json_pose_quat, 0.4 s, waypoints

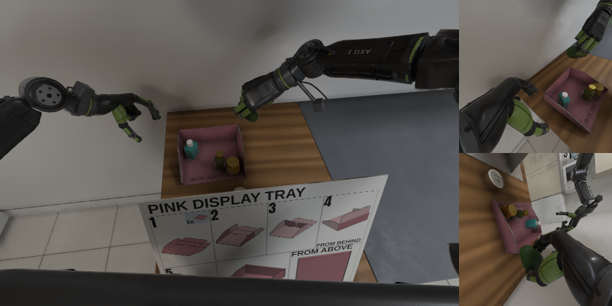R 558 -38 131, 44 29 -85, -57 82 -1, 42, tips 15 18 124, 23 74 125, 6 75 125, -10 43 56, -22 42 51. L 473 252 139, -15 -45 -88, -94 33 -1, 72, tips 15 -3 124, 24 -90 125, 6 -90 125, -10 -40 66, -21 -39 60. Base. Head 2 56. Camera 95 4 574, 56 2 -83, 3 -100 0
{"right": {"position": [0.558, -0.038, 0.131], "rotation": [0.262, -0.292, 0.917, 0.076], "gripper": 0.042, "thumb": [0.015, 0.018, 0.124], "index": [0.023, 0.074, 0.125], "middle": [0.006, 0.075, 0.125], "ring": [-0.010, 0.043, 0.056], "little": [-0.022, 0.042, 0.051]}, "left": {"position": [0.473, 0.252, 0.139], "rotation": [0.197, 0.562, -0.791, 0.143], "gripper": 0.072, "thumb": [0.015, -0.003, 0.124], "index": [0.024, -0.090, 0.125], "middle": [0.006, -0.090, 0.125], "ring": [-0.010, -0.040, 0.066], "little": [-0.021, -0.039, 0.060]}, "base": [0.000, 0.000, 0.000], "head": [0.034, 0.973]}

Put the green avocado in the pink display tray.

{"right": {"position": [0.504, 0.041, 0.132], "rotation": [0.256, -0.351, 0.896, 0.094], "gripper": 0.028, "thumb": [0.015, 0.035, 0.121], "index": [0.022, 0.066, 0.124], "middle": [0.006, 0.067, 0.123]}, "left": {"position": [0.472, 0.252, 0.139]}}
